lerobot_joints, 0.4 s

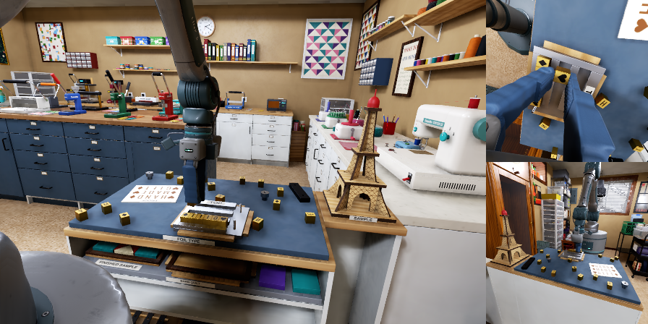R joints -7 34 115 -1 36 84, 493 51 72, -9 -2 -100, 97 22 -9, 21. Torso joints 206. Base. Camera 11 -259 340, 89 35 -30, 38 -92 3
{"j1.pos": -6.5, "j2.pos": 34.4, "j3.pos": 115.2, "j4.pos": -0.6, "j5.pos": 35.6, "j6.pos": 84.1, "grip.pos": 24, "t1.pos": 205.7, "forward.pos": 0.0, "left.pos": 0.0, "turn_left.pos": 0.0}

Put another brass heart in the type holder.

{"j1.pos": -6.7, "j2.pos": 35.0, "j3.pos": 115.1, "j4.pos": -0.9, "j5.pos": 35.4, "j6.pos": 84.5, "grip.pos": 22, "t1.pos": 205.7, "forward.pos": 0.1, "left.pos": 0.1, "turn_left.pos": 0.0}
